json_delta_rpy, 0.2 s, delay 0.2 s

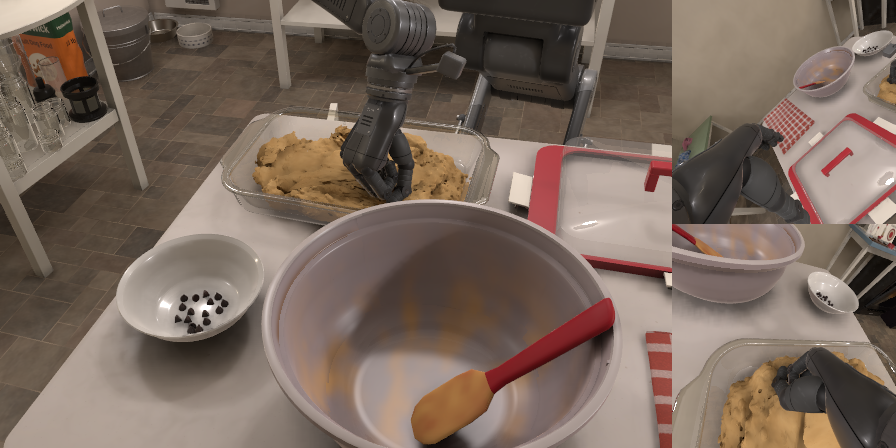R 631 -4 21, -12 29 -95, 89 -39 -23, 0, tips 34 66 100, 21 42 63, 5 39 62, -10 38 59, -22 37 55. L 455 400 319, 0 0 -100, -100 0 0, 96, tips 15 12 123, 21 -106 124, 4 -106 125, -13 -107 122, -28 -104 102. Base. Camera 1280 258 558, -68 -37 -64, -44 90 -6

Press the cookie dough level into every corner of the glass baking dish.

{"right": {"position": {"x": -0.3, "y": 1.3, "z": 2.2}, "middle": {"middle_x": 0.0, "middle_y": 0.3, "middle_z": 1.1}}}
